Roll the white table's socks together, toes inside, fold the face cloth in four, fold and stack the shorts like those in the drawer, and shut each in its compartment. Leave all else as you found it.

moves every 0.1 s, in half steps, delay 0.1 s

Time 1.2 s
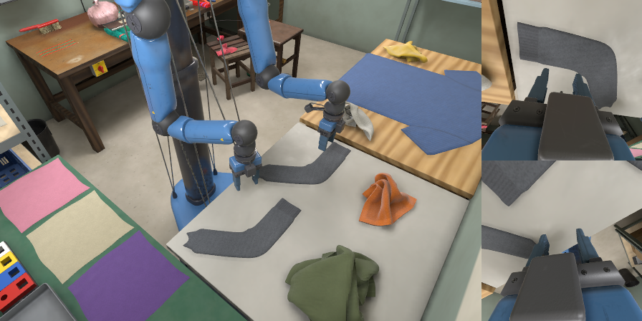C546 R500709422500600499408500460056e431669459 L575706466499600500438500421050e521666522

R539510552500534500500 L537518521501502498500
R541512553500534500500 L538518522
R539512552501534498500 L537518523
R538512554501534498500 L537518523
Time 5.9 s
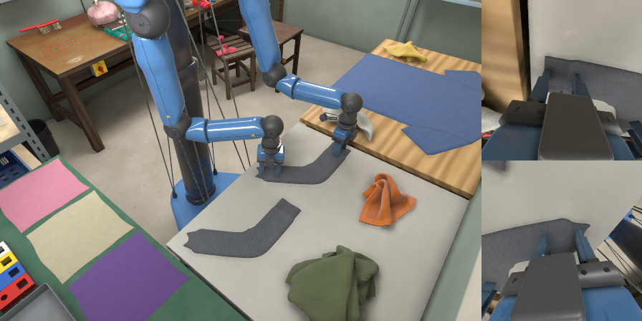C546 R521724446500600500401500512050e442670454 L592724474501600500437500422046e528664523

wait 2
R500506500500500500490 L500506500502500501490
R500506500500500500490 L500506500502500501490
R498504499500500500490 L500506500499500502490
R500506500500500500490
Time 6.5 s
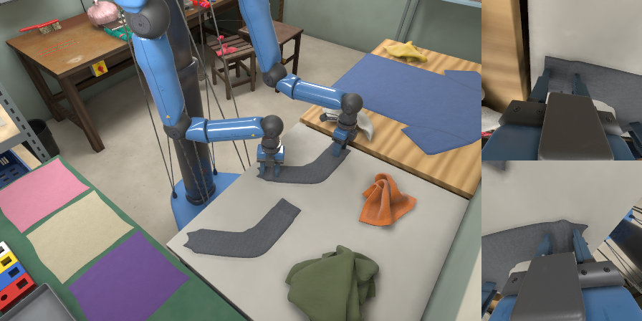C546 R521724446500600500401500512040e442670454 L592724474500600500437500422046e528664522

R500506500500500500490
R500506500502500501490 L498506499500500500490
R500506500502500501490 L498506499500500500490
L500506500500500500490
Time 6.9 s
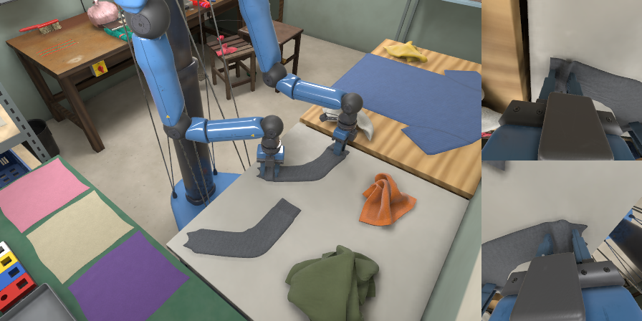C546 R521724446500600500401500512037e442670454 L592724474500600500437500422026e528664522

R498504499500500500490 L500506500500500500490
R498506499500500500490 L500506500500500500492
R500506500499500502490 L500508500501500503492
R500506500499500502490
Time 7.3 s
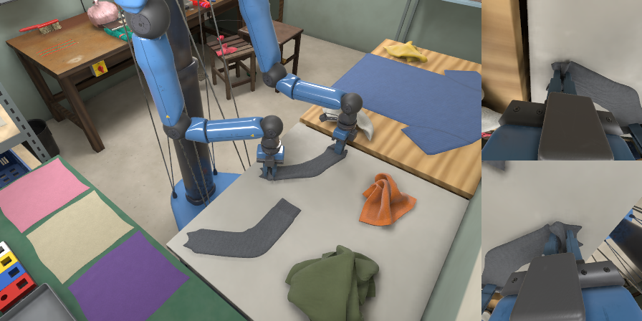C546 R521724446501600500401501512021e441670454 L592724474501600500437500422008e528664522

R500506500500500500490 L501506503500500500500
hold
hold
R498506499501500503494
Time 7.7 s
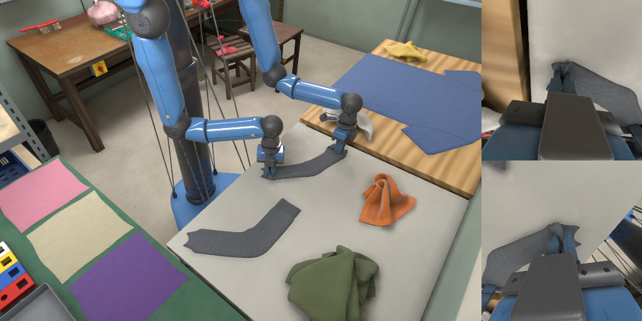C546 R521724446501600500401501512011e441670454 L592724474500600500437500422008e528664522

R498506499501500503494
R498506499500500500494 L500508500
hold
hold
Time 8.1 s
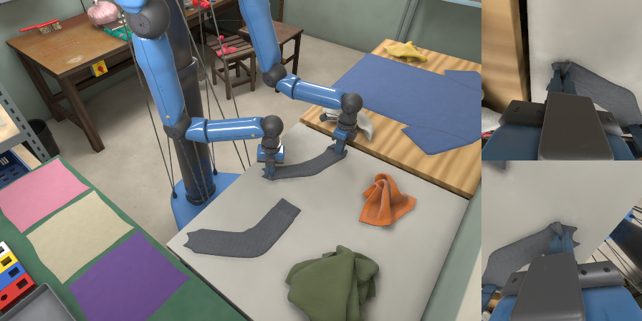C546 R521724446501600500401501512005e442670454 L592724474500600500437500422008e528664522

R498508499
L501506503
R498506499501500503490
hold
L500508500
hold
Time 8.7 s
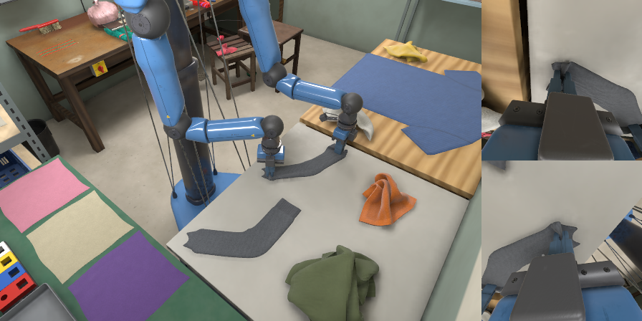C546 R521724446500600500401500512005e442670454 L592724474500600500437500422008e528664523

R498508499
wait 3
R498506499 L502506501
hold
hold
L500508500
hold
R498508499
L502506501
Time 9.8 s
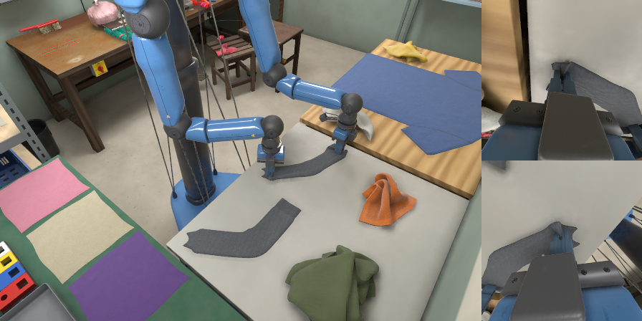C546 R521724446500600500401500512004e442670454 L592724474500600500437500422008e528664522

hold
hold
R498506499 L500508500
hold
L500506500
hold
R498508499
hold
hold
R498506499 L502508501
hold
hold
L502506501
R498508499
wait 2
L500508500
R498506499
hold
L502506501
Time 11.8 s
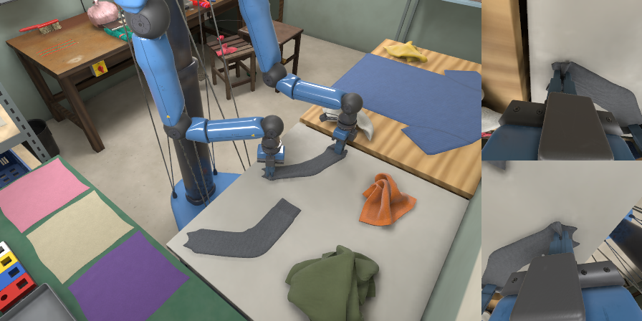C546 R521724446500600500401500512004e442670454 L592724474500600500437500422008e528664522

R498508499
hold
L500508500
R498506499
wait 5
R497490501 L499490502
R497472501500500500500 L500472500
R499460497496500495500 L502460497498500496495
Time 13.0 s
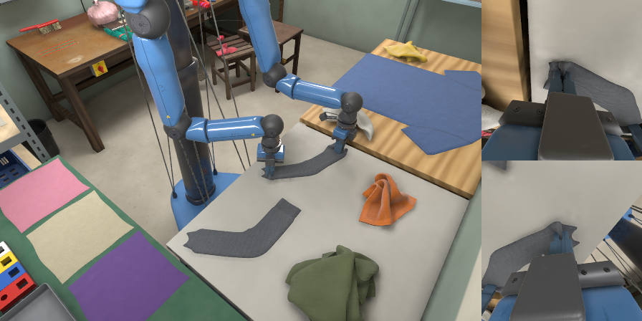C546 R521722446500600500401500512004e442670454 L591722475500600500437500422008e528665523

R498454495492500493500 L500454496495500493500
R497454494492500493500 L498454496493500492500
R497456494493500492500 L498456495493500492500
R497456494493500492500 L499456493493500492500
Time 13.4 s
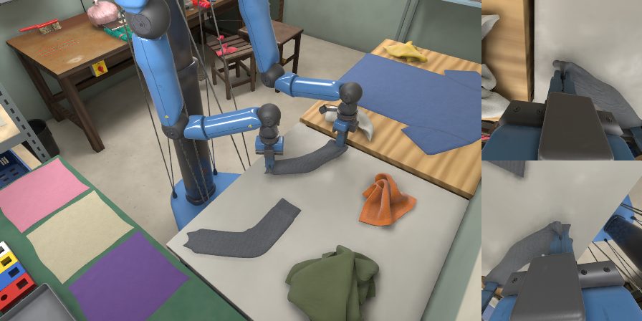C546 R521712445505600496401506512004e440670455 L591712473505600496437500423003e526665524

R498456492493500492500 L499454493494500490500
R499456493493500492500 L499456493494500490500
R499458495492500493500 L501460494493500492500
R498474496 L501474498496500495500
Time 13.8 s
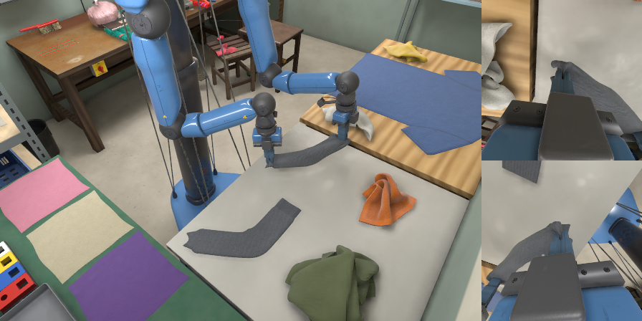C546 R520702443512599491402513511004e438670455 L591703472512599491437500423003e524666525

R499492497498500499500
R501500498
hold
L501500498
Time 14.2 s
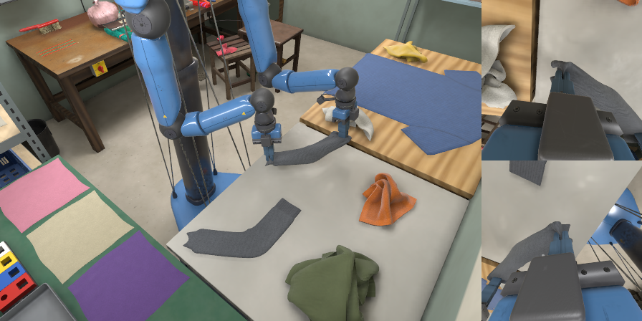C546 R520700443513599489402514511004e438670455 L591700472513599490437500423003e523666525

hold
hold
hold
hold
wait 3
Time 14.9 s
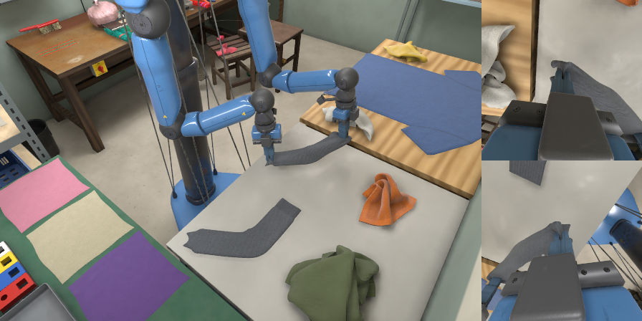C546 R520700443513599489402514511004e438670455 L591701471513599490437500423003e523666525

R491492483495502497500 L493490484495500497500
R481482469489502496500 L484482468489500496500
R476478461486502497500 L480478463486500497500
R476480461486502497500 L480478463486500497500
